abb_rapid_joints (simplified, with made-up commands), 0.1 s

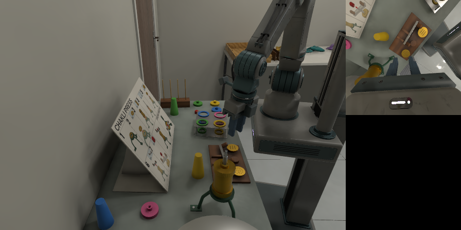R joints -77 12 -15 120 -2 49 101, 258 347 192, 7 -4 -100, -61 -79 -1, 30. Torso joints 524. Base. Camera 291 984 607, 24 -83 -50, -97 -25 -4
MoveAbsJ [-76.6,12.1,-15.3,119.9,-2.0,48.8,100.8], v10, fine, tool0;
g_MoveTo 29.5;
Set_torso [524.2];
Set_base [0.0,0.0,0.0];

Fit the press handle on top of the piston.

MoveAbsJ [-73.3,12.6,-11.8,128.3,-5.9,37.9,79.4], v400, fine, tool0;
